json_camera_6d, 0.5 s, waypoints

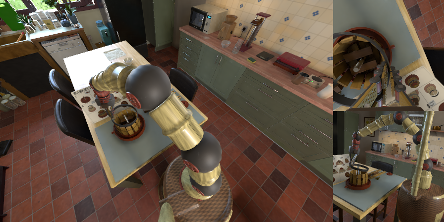R -382 22 792, -18 58 80, -97 2 -23, 5. Base. Camera 910, 1 -57 -82
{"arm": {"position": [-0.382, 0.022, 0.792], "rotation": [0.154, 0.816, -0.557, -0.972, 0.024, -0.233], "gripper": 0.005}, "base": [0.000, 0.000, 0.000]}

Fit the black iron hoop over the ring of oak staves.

{"arm": {"position": [-0.383, 0.025, 0.797], "rotation": [0.152, 0.817, -0.556, -0.973, 0.026, -0.228], "gripper": 0.000}, "base": [0.000, -0.001, 0.000]}
